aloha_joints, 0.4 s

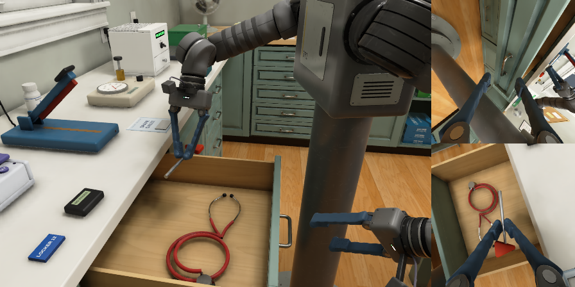R joints 65 20 -76 116 -150 99 -6, 430 79 191, 17 37 -92, 92 -40 0, 6. L joints -62 0 47 134 -110 96 -9, 127 291 108, 54 -65 -53, 60 -14 79, 60. Camera 383 776 588, -4 -88 -47, -100 6 -2
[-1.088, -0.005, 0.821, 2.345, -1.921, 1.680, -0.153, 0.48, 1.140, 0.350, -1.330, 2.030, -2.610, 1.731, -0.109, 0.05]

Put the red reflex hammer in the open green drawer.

[-1.088, -0.005, 0.821, 2.345, -1.921, 1.680, -0.153, 0.48, 1.085, 0.360, -1.382, 2.004, -2.642, 1.648, -0.089, 0.00]
